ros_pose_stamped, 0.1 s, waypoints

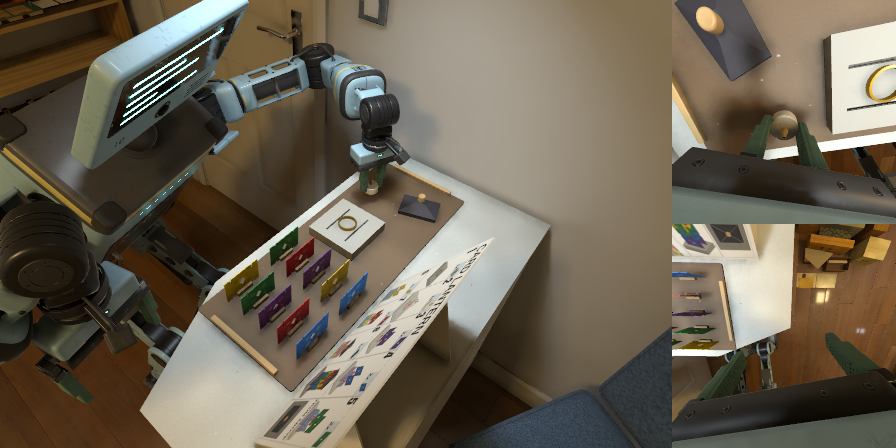R 421 -328 232, 0 0 -100, 0 -100 0, 110. L 526 338 55, 0 -1 -100, -61 -80 0, 35. Base. Camera 782 -451 757, -28 64 -72, 90 43 3
right_pose: {position: {x: 0.4215, y: -0.3283, z: 0.2325}, orientation: {x: 1.000, y: 0.000, z: 0.000, w: 0.000}}
right_gripper: {position: 0.1100}
left_pose: {position: {x: 0.5258, y: 0.3381, z: 0.0547}, orientation: {x: 0.947, y: -0.320, z: 0.003, w: 0.002}}
left_gripper: {position: 0.0347}
base: {forward: 0.0000, left: 0.0000, turn_left: 0.000}

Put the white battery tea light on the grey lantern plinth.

right_pose: {position: {x: 0.4213, y: -0.3289, z: 0.2322}, orientation: {x: 1.000, y: 0.000, z: 0.000, w: 0.000}}
left_pose: {position: {x: 0.5158, y: 0.2449, z: 0.0643}, orientation: {x: 0.894, y: -0.448, z: -0.002, w: 0.003}}
left_gripper: {position: 0.0000}
base: {forward: -0.0001, left: 0.0000, turn_left: 0.000}
